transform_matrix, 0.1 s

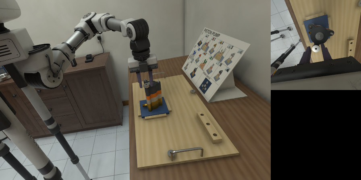R 607 -141 179, 1 0 -100, 92 -39 0, 34. Base. Camera 377 -665 504, 27 81 -52, 90 -41 -17
matrix: 0.387 0.922 0.006 0.607 0.922 -0.387 0.005 -0.141 0.006 0.003 -1.000 0.179; gripper: 0.034
base: 0.000 0.000 0.000

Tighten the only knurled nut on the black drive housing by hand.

matrix: 0.163 0.987 0.006 0.606 0.987 -0.163 0.006 -0.141 0.006 0.005 -1.000 0.180; gripper: 0.000
